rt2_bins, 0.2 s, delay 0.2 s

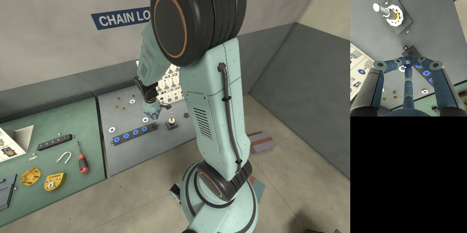R 388 -42 102, 0 0 -100, -2 100 0, 17, tips 0 -15 146, 13 8 147, -15 8 146. Base. Camera 23 159 672, 41 -41 -82, -71 -71 0

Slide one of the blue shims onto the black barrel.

0 111 109 149 128 127 103 251 128 129 128 127 127 128 129 128 128 128 128 128
